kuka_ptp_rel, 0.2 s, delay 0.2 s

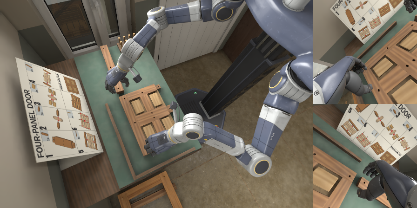R joints 31 66 -70 79 43 -81 40, 599 -150 86, -14 0 -99, 99 -1 -14, 51, tips 15 14 124, 21 80 125, 4 80 125, -12 81 121, -27 83 110. L joints 42 56 -69 96 38 -83 31, 544 164 88, -7 1 -100, -99 14 7, 46, tips 15 -16 124, 21 -78 126, 4 -77 126, -13 -78 122, -28 -80 109. Torso joints 540. Base. Camera 657 256 825, -23 -32 -92, -90 42 8

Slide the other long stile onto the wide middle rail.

R: PTP_REL {A1 6.51, A2 -0.81, A3 -0.41, A4 1.15, A5 0.83, A6 2.80, A7 -4.57}
R: GRIP(51.6)
L: PTP_REL {A1 15.49, A2 -6.26, A3 -6.47, A4 8.92, A5 3.34, A6 4.63, A7 -12.49}
L: GRIP(45.8)
SET_torso({t1 1.7})
